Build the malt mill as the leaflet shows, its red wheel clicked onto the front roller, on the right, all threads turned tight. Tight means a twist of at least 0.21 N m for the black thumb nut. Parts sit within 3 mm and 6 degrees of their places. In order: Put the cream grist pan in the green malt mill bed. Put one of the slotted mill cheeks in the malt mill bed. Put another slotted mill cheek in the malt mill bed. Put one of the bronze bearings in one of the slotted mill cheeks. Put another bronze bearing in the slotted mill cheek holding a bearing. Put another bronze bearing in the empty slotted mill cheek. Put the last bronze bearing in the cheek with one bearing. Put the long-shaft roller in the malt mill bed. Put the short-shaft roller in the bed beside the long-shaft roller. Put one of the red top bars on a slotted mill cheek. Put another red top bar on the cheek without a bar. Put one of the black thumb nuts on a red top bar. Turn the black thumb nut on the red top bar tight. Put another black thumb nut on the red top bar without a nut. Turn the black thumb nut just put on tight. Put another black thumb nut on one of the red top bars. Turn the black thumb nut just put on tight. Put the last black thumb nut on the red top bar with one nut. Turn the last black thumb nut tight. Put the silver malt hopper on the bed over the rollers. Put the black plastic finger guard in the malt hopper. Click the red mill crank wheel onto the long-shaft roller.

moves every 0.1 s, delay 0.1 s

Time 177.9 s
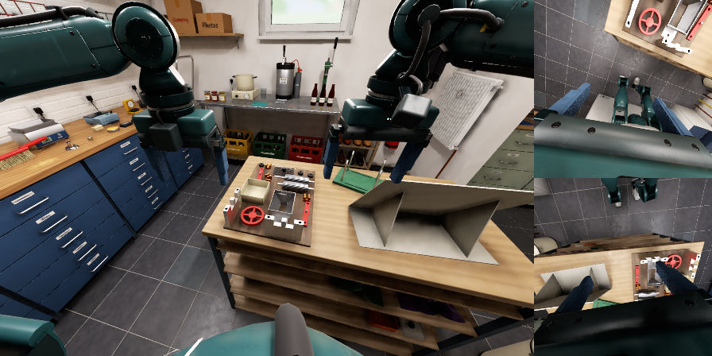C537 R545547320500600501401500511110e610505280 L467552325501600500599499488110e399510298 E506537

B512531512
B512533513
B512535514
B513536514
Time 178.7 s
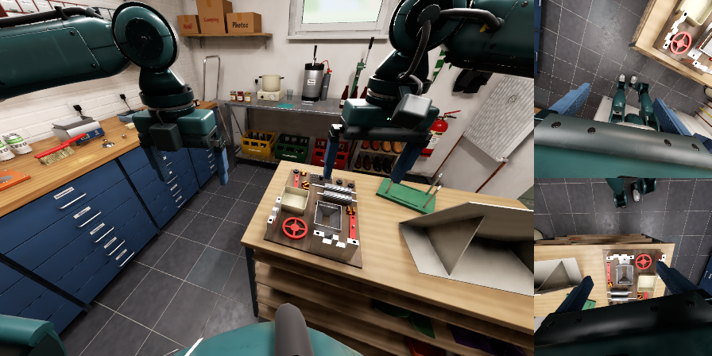C537 R545547320500600501401500511110e610505279 L467552325501600500599500488110e399510298 E506537

B514540515
B514541516
B515541516
B515541516
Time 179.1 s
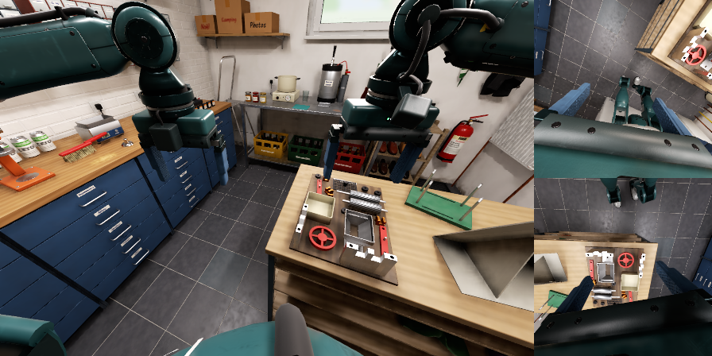C537 R545547320500600501401500511110e610505279 L467552325501600500599499488110e400510298 E506537

B514540516
B514541516
B514541516
B515540516
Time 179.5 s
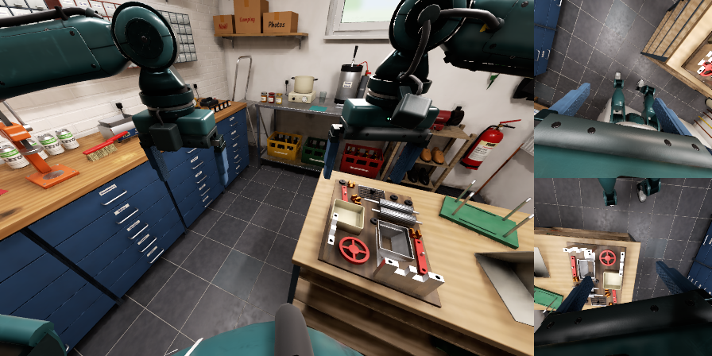C537 R545547320500600501401500511110e610505279 L467552325501600500599499488110e399510298 E506537

B515540516
B514539515
B513539515
B513538515
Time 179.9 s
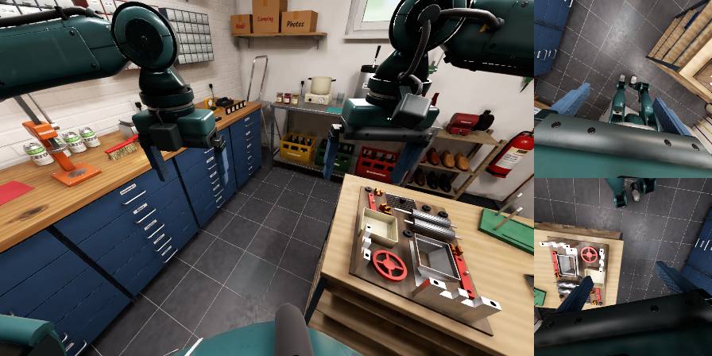C537 R545547320500600501401500511110e610505279 L467552325501600500599499488110e399510298 E506537

B514537514
B513536514
B513535514
B512534513
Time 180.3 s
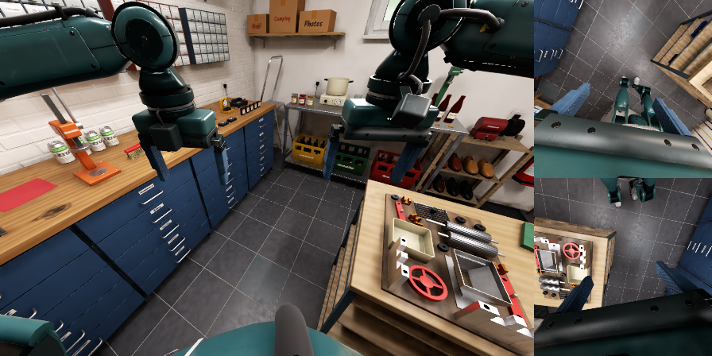C537 R545547320500600501401500511110e610505279 L467552325501600500599499488110e399510298 E506537

B512532512
B511531512
B510529512
B510528511
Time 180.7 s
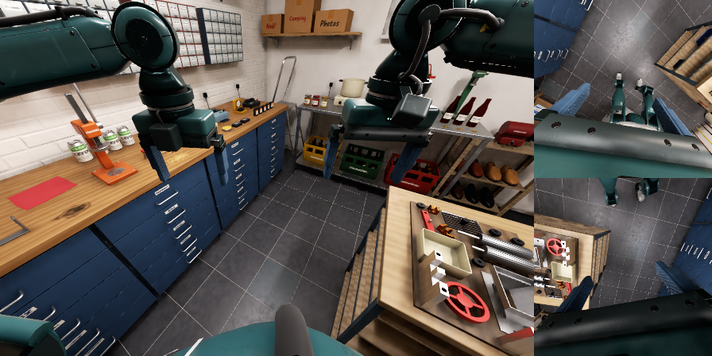C537 R545547320500600501401500511110e610505279 L467552325501600500599499488110e399510298 E506537

B510526510
B509524510
B508522509
B507521508
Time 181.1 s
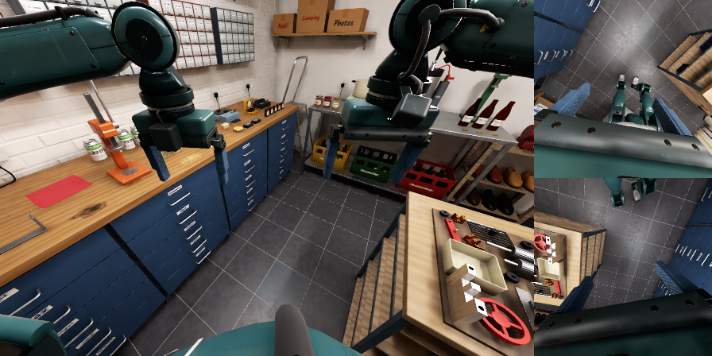C537 R545547320500600501401500511110e609505280 L467552325501600500599499488110e398510298 E506537

B507519507
B506516506
B505514505
B504512505
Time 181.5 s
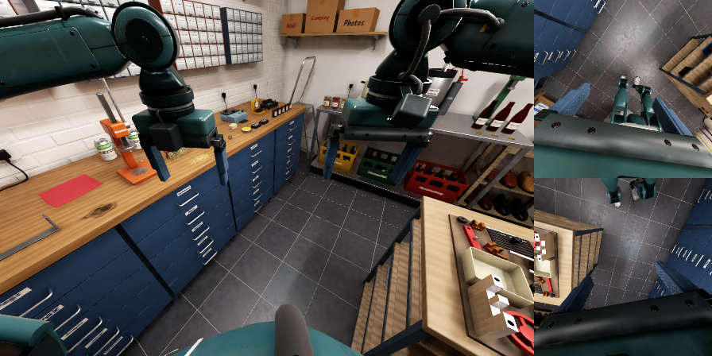C537 R545547320500600501401500511110e609505280 L467552325501600500599499488110e398510298 E506537

B504510504
B503508503
B502506502
hold
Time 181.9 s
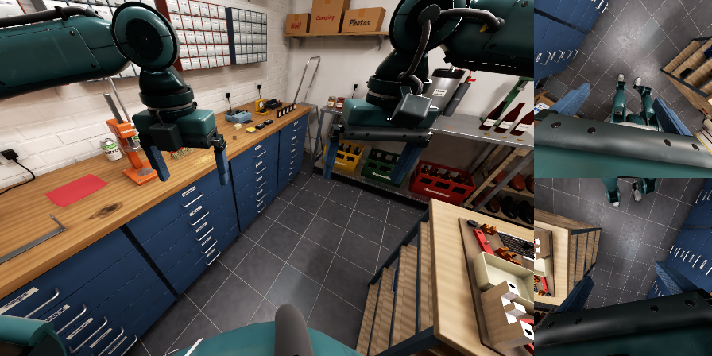C537 R545547320500600501401500511110e608505280 L467552325501600500599499488110e397510298 E506537

B501501501
B503500499
B506501497
B509502495
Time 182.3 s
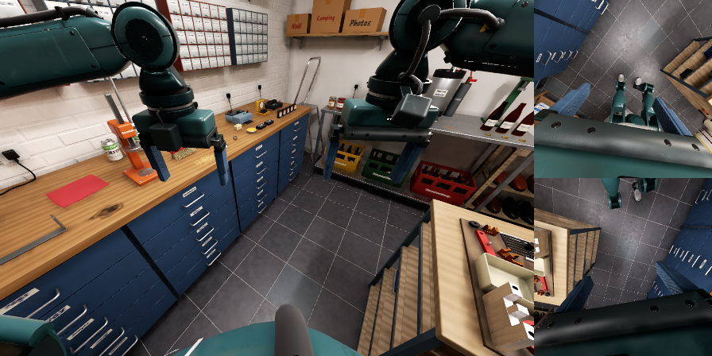C537 R545547320500600501401500511110e608505281 L467552325501600500599499488110e397510298 E506537

B513503494
B517503492
B520504490
B523505487
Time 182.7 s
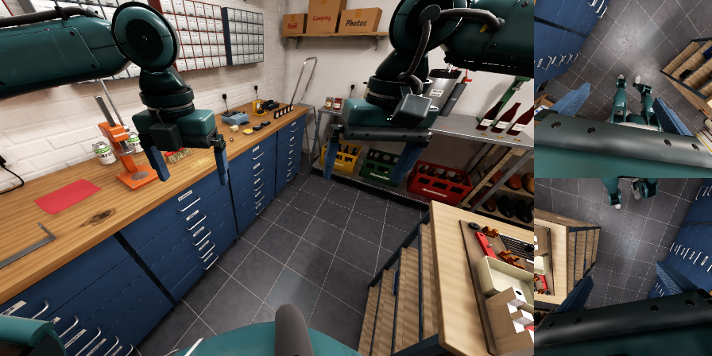C537 R545547320500600501401500511110e608505280 L467552325501600500599499488110e397510297 E506537

B527505486
B531505484
B534506483
B537507481
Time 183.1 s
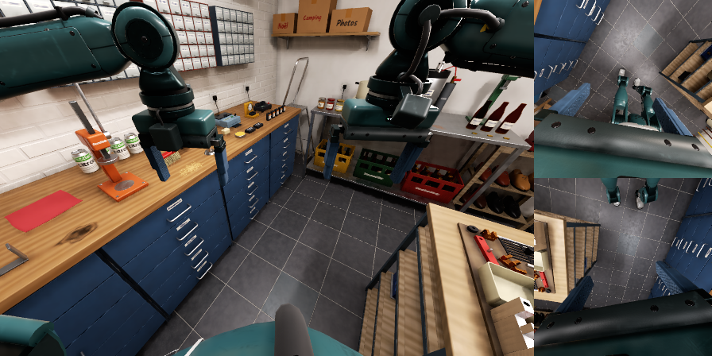C537 R545547320500600501401500511110e608505280 L467552325501600500599499488110e397510296 E506537

B540507480
B543507478
B545508477
B548509475
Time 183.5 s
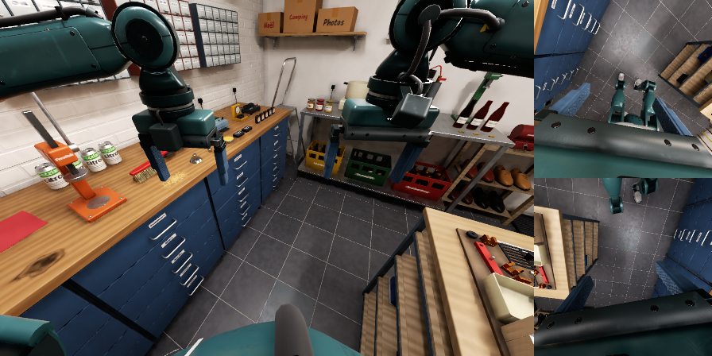C537 R545547320500600501401500511110e608505279 L467552325501600500599499488110e397510295 E506537

B552509474
B555509472
B557509471
B559510470
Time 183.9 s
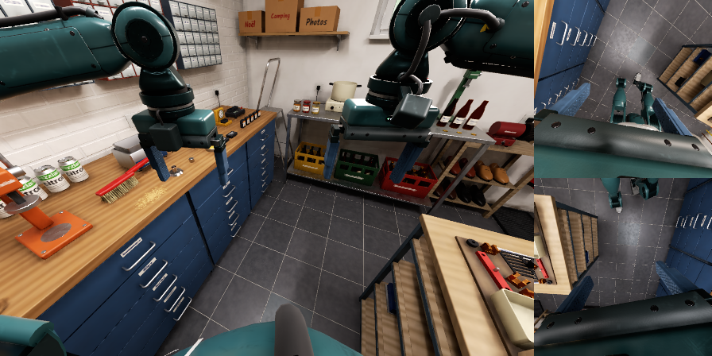C537 R545547320500600501401500511110e608505279 L467552325501600500599499488110e397510294 E506537

B561510469
B563510467
B565511466
B567511466
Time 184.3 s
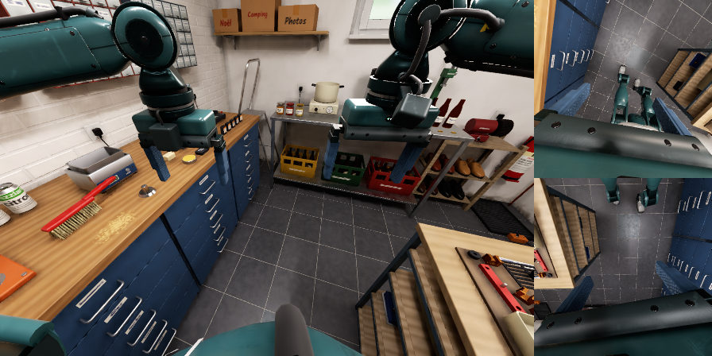C537 R545547320500600501401500511110e608505279 L467552325501600500599499488110e397510294 E506537

B568511466
B570511465
B571512463
B572512463
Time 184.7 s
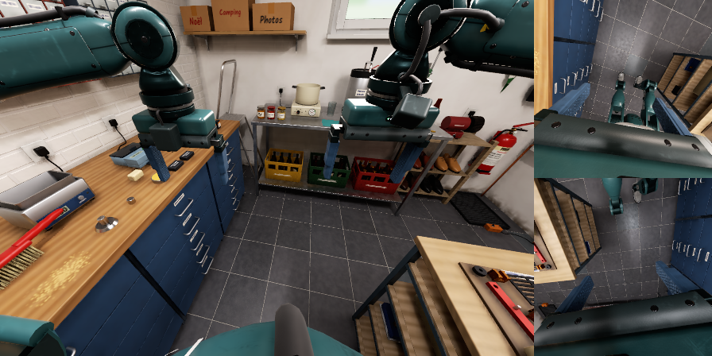C537 R545547320500600501401500511110e608505279 L467552325501600500599499488110e396510293 E506537

B573512462
B575512462
B575512462
B575512462
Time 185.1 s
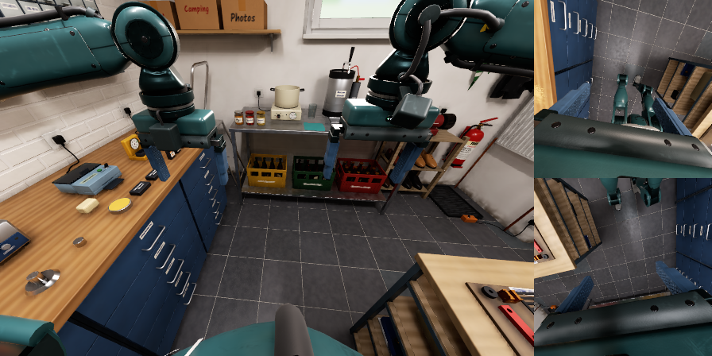C537 R545547320500600501401500511110e608505278 L467552325501600500599499488110e396510293 E506537

B576512461
B576512461
B576512461
B575512462
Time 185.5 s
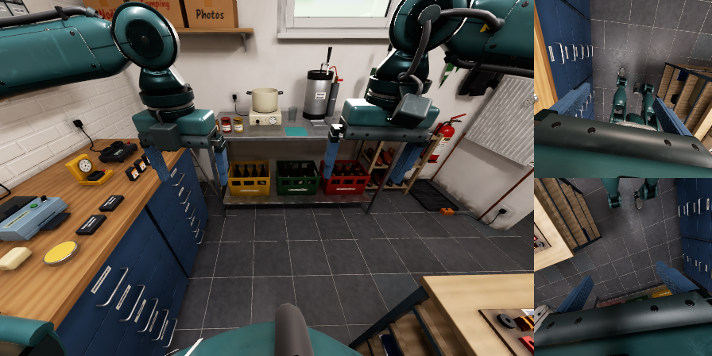C537 R545547320500600501401500511110e608505278 L467552325501600500599499488110e396510293 E506537

B575512462
B574512462
B574512462
B573511463
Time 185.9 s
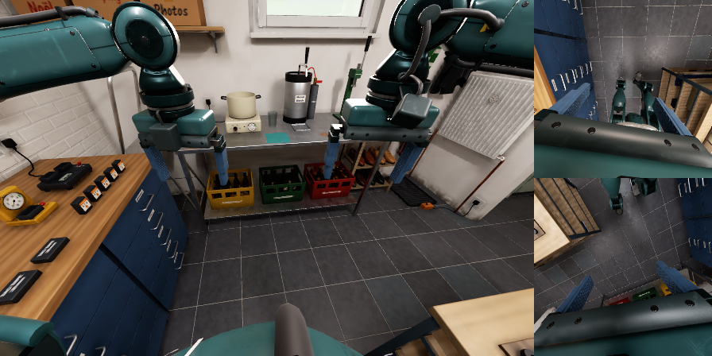C537 R545547320500600501401500511110e608505278 L467552325501600500599499488110e397510293 E506537

B572511463
B570511464
B569512464
B568511466
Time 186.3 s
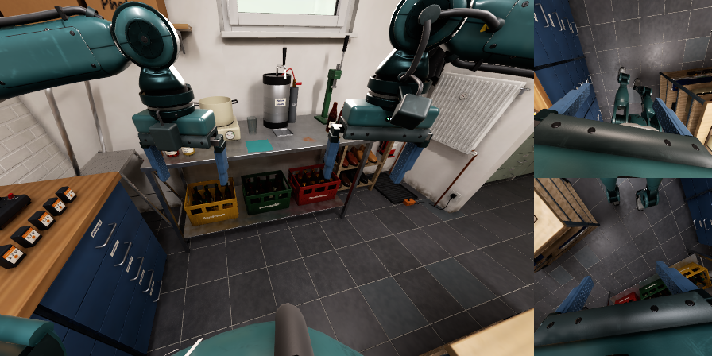C537 R545547320500600501401500511110e608505278 L467552325501600500599499488110e396510293 E506537

B566511467
B564510467
B562510468
B559510470
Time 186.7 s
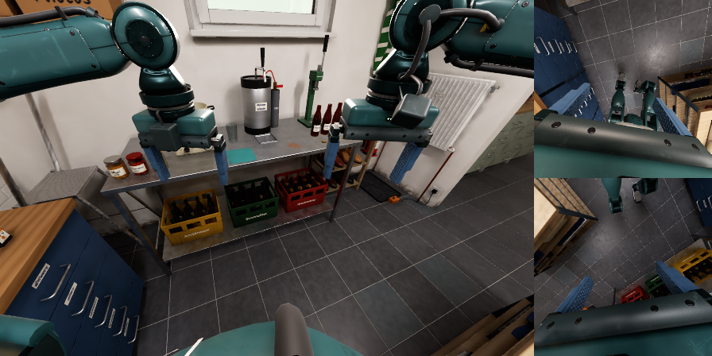C537 R545547320500600501401500511110e608505279 L467552325501600500599499488110e396510294 E506537

B557510471
L500500499 B555510471
B553509473
B550508475
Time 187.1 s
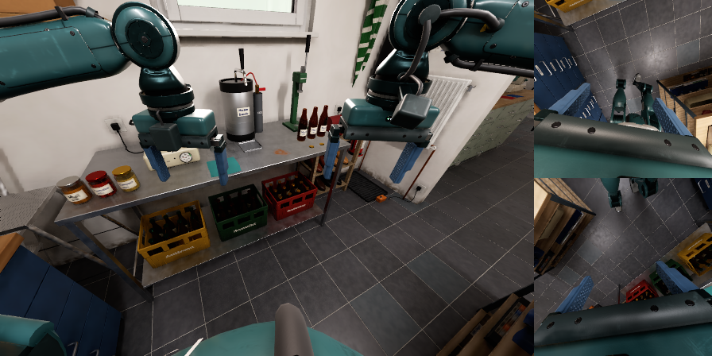C537 R545547320500600501401500511110e608505279 L467552325501600500599499488110e397510294 E506537

B547508476
B544508477
B540507479
B537507481
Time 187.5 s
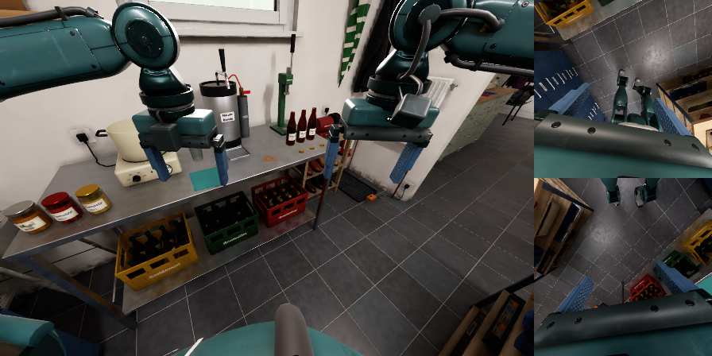C537 R545547320500600501401500511110e608505279 L467552325501600500599499488110e397510295 E506537

B534506482
B532506484
B528505486
B525505488
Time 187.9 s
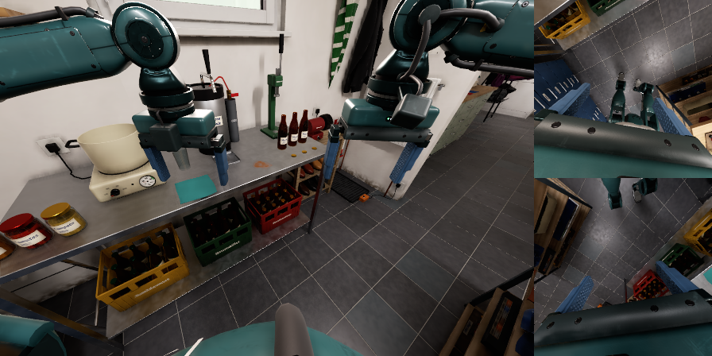C537 R545547320500600501401500511110e608505280 L467552325501600500599499488110e397510296 E506537

B521504489
B518503491
B514502493
B510502494
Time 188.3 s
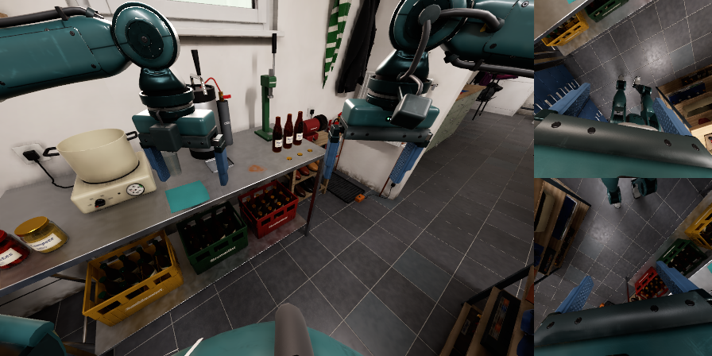C537 R545547320500600501401500511110e608505280 L467552325501600500599499488110e397510297 E506537

B507502496
hold
B502500498
B504501493
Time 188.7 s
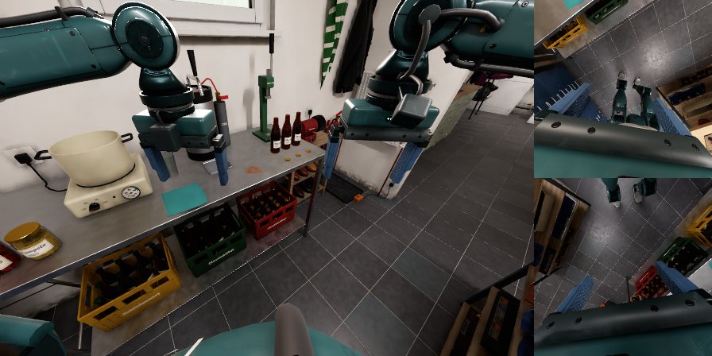C537 R545547320500600501401500511110e608505281 L467552325501600500599499488110e397510298 E506537

B509502487
B514504480
B519505474
B523506468
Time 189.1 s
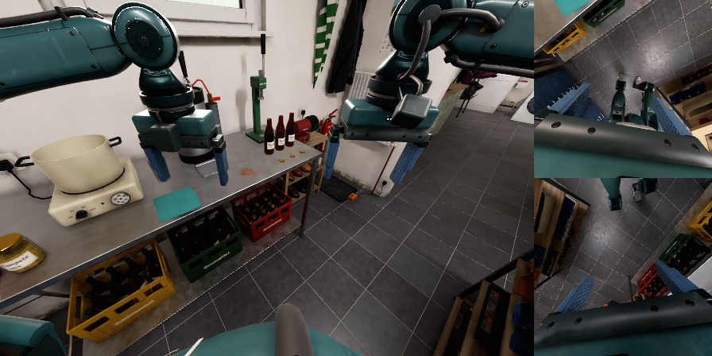C537 R545547320500600501401500511110e608505281 L467552325501600500599499488110e397510296 E506537

B527506462
B530507456
B534508450
B538508445
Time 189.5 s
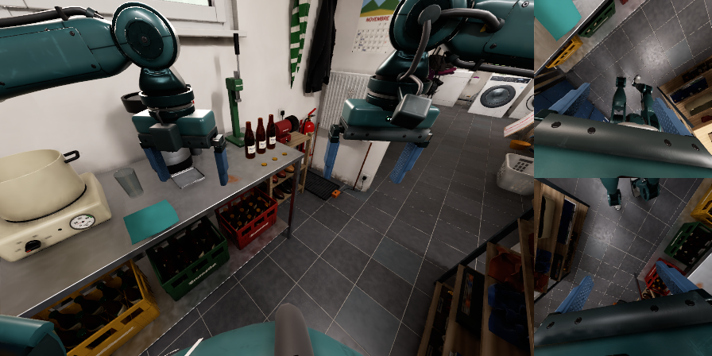C537 R545547320500600501401500511110e607505281 L467552325501600500599499488110e396510295 E506537

B541509441
B544510437
B547510433
B550510429
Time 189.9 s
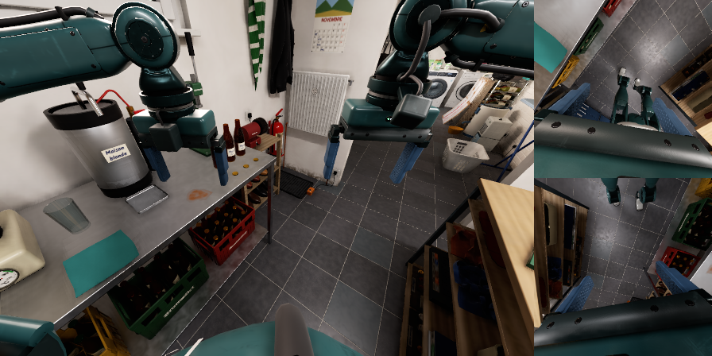C537 R545547320500600501401500511110e607505281 L467552325501600500599499488110e396510293 E506537

B552510425
B554511422
B556511420
B557511418
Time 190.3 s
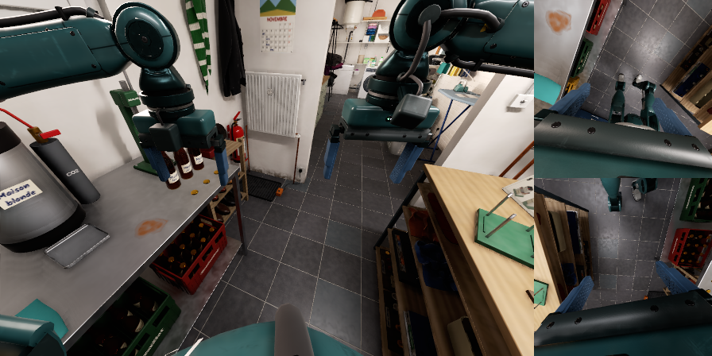C537 R545547320500600501401500511110e607505281 L467552325501600500599499488110e396510292 E506537

B558511417
B559512415
B560512414
B560512415
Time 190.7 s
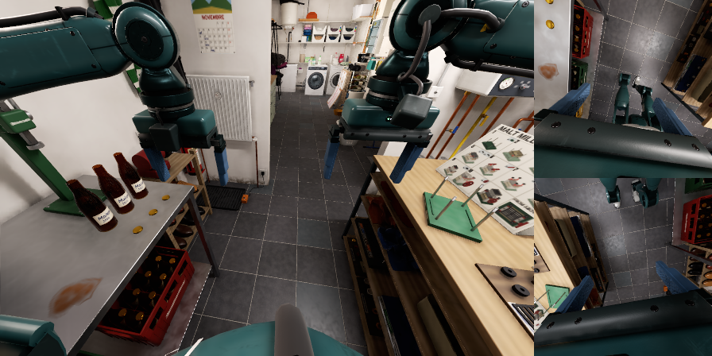C537 R545547320500600501401500511110e607505281 L467552325501600500599499488110e395510292 E506537

B559511416
B558511416
B557511417
B556511419
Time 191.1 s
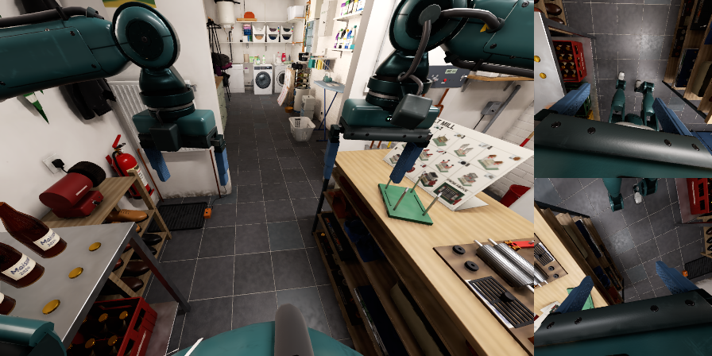C537 R545547320500600501401500511110e607505281 L467552325501600500599499488110e395510292 E506537

B555511422
B553511425
B550511428
B548510431
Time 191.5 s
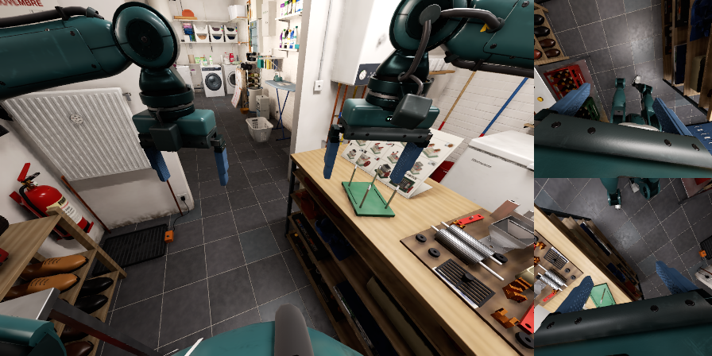C537 R545547320500600501401500511110e607505281 L467552325501600500599499488110e396510293 E506537

B545510435
B542509439
B539509444
B535508449
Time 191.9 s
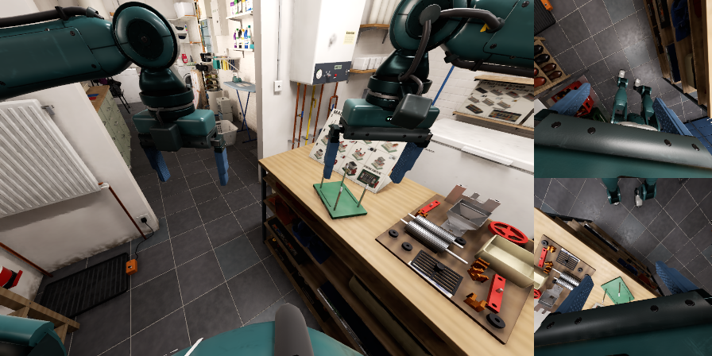C537 R545547320500600501401500511110e607505281 L467552325501600500599499488110e396510294 E506537

B531507455
B527506460
B524506466
B520505472
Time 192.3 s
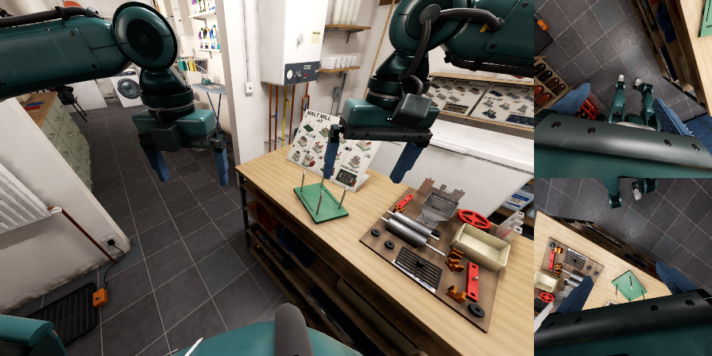C537 R545547320500600501401499511110e607505281 L467552325500600500599500488110e396510296 E506537

B515504478
B510503484
B506502491
hold
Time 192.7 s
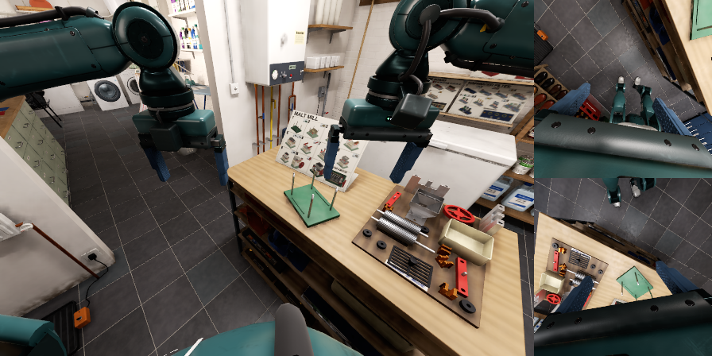C537 R545547320500600501401499511110e608505281 L467552325500600500599500488110e397510298 E506537

hold
hold
hold
hold
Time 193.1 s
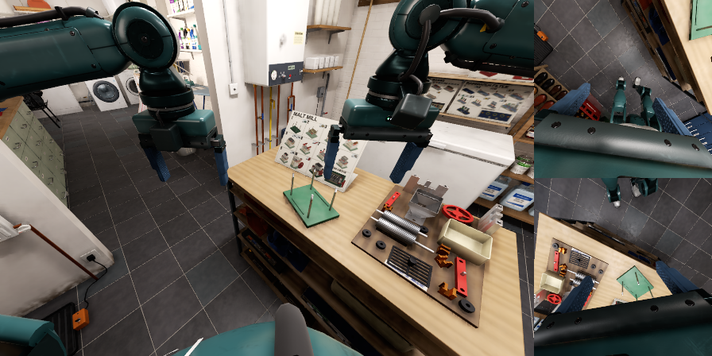C537 R545547320500600501401500511110e608505281 L467552325501600500599499488110e397510299 E506537

hold
E488502
E461506
E428511
E399515
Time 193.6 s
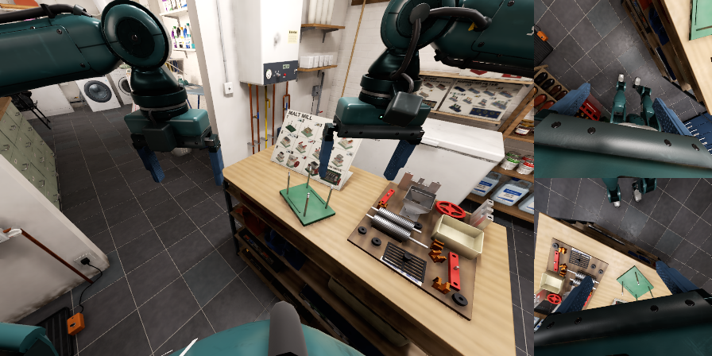C537 R540547322500600501400500506110e606504286 L463552323501600500600499493110e394510293 E503538

E386517
E392516
E418512
hold
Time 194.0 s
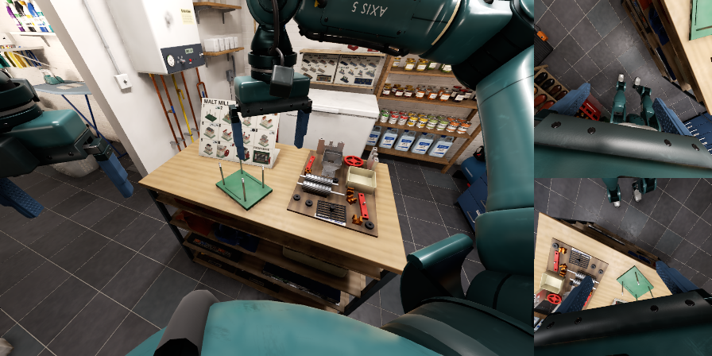C541 R498546331499600501407500462110e572503327 L428551298500600500593499537110e378509242 E478542

hold
hold
hold
hold
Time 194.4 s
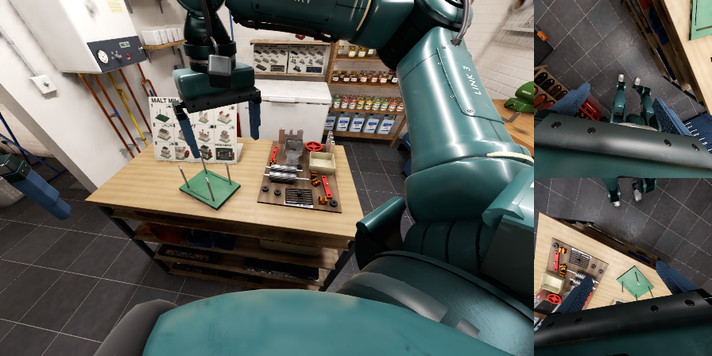C542 R483545329499600501415500448110e556503337 L418550286500600501586499551110e379508222 E468543

hold
hold
L498499494
L496499486
L492498476
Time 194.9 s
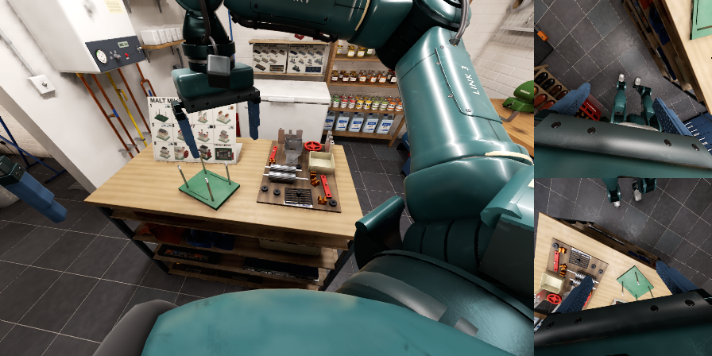C542 R482545329499600501415500448110e556503337 L417550284500600500586500552110e379509221 E468543

L490497468
L488496461
L487496459
L488497463499500500500
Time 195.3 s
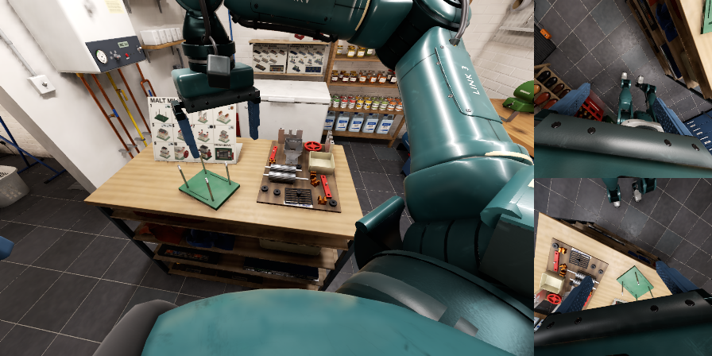C542 R482545329499600501415499448110e556503337 L413549269500600501586499552110e376513208 E468543

L490498469
L493498479
L496499488
L498500495
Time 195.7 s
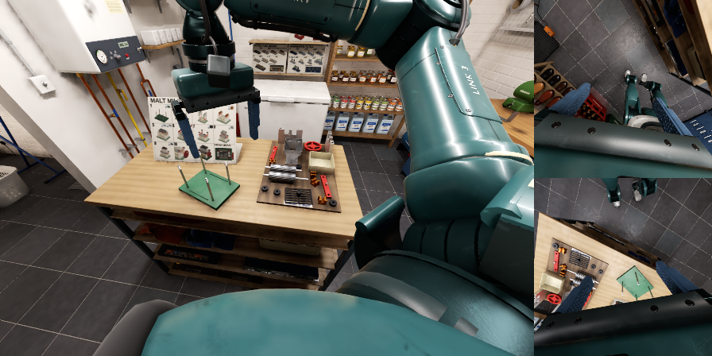C542 R482545329499600501415500448110e556503338 L409548258500600501586499552110e376518195 E468543

hold
L500500500
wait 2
B509501494
B525502485
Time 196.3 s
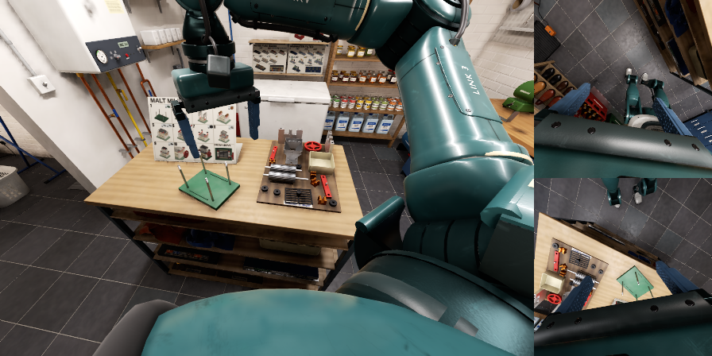C542 R482545329499600501415500448110e556503338 L408548257500600500586500552110e376519194 E468543

B540504477
B546504474
B543504475
B532503482
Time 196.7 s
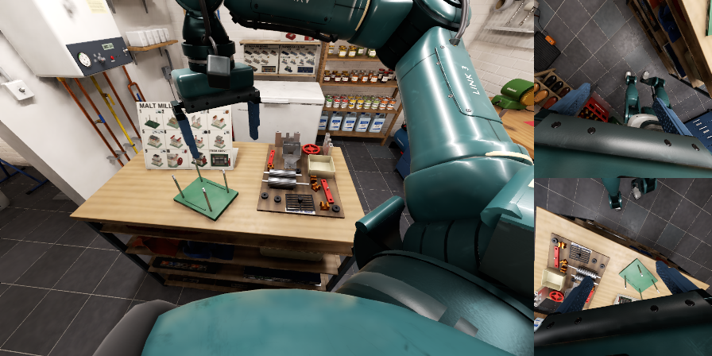C543 R483545329499600501415500448110e557503337 L408548257500600500586500552110e376519193 E468543

B515502491
B510502493
B520504487
B536507479
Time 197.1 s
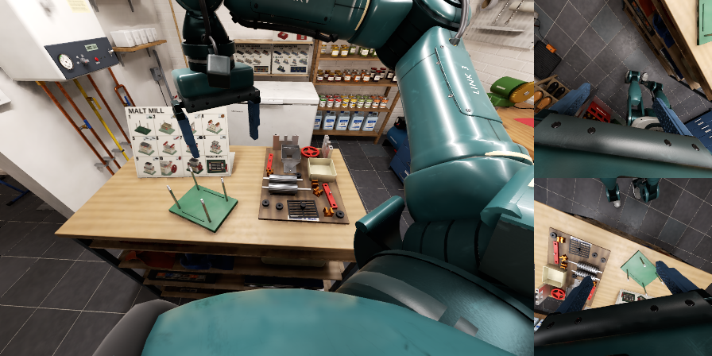C542 R482545329499600501415500448110e556503338 L408548257500600500586500552110e376519194 E468543

B545508474
B544508474
L501499499 B534506480
B517503490
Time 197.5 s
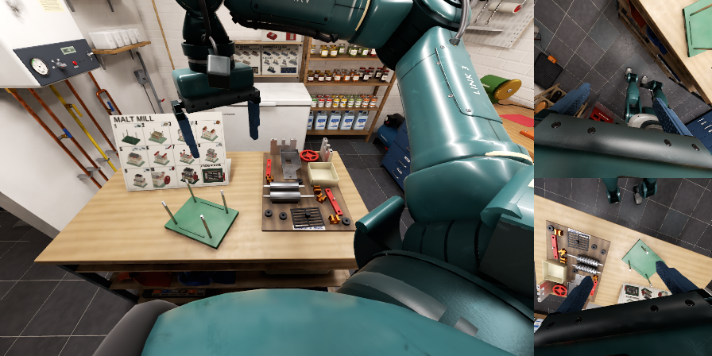C543 R483545329499600500415500448110e557503337 L409548257500600500586500552110e377519193 E468543

hold
hold
hold
hold
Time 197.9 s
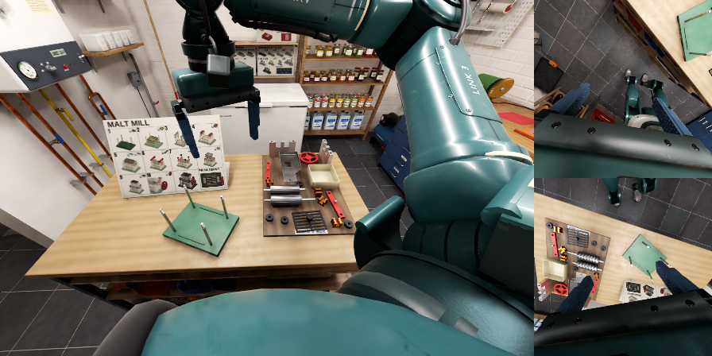C542 R482545329499600501415500448110e556503338 L408547257500600500586500552110e376519194 E468543

hold
hold
hold
R504500504
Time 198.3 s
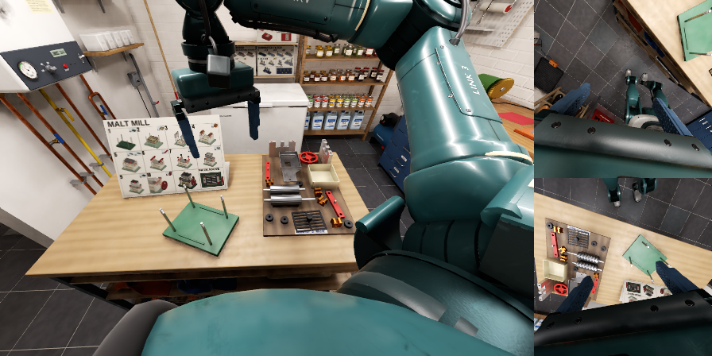C542 R482545329499600501415500448110e556503337 L408548257500600500586500552110e376519194 E468543

R509501510500501500460
R516509517500502500460
R523518523500503500460
R528526529500505500460
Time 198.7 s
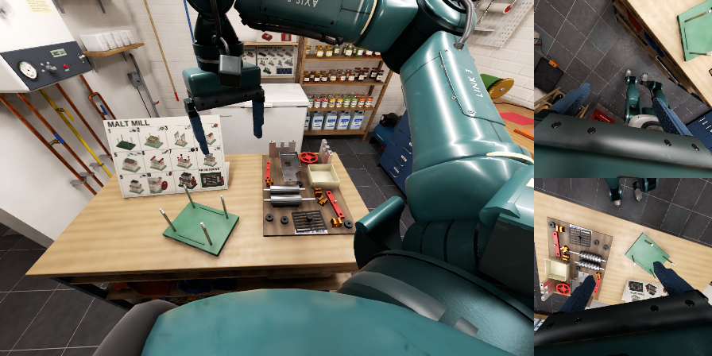C542 R486547333499600501414500449098e560505338 L408548257500600500586500552110e376519194 E468543

R531530533500506500460e532520499
R533533535500508500460e531520497
R534534535500508499460
R534535534500509499460
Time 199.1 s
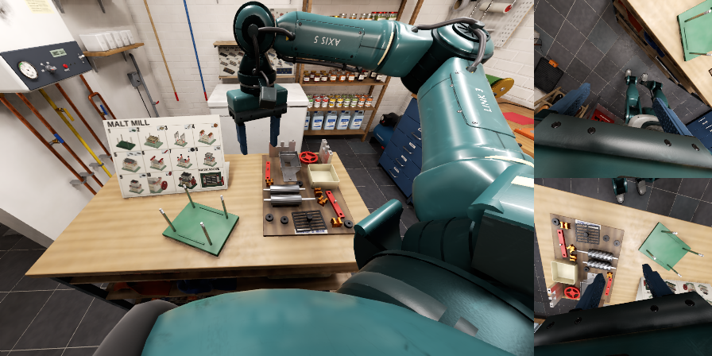C542 R499559347499600500410499457062e574514338 L408547257500600500586500552110e376519194 E468543

R533535534500509500466
R533535534501510500500
R533535534501510499500
R533535534500510499500e515513494
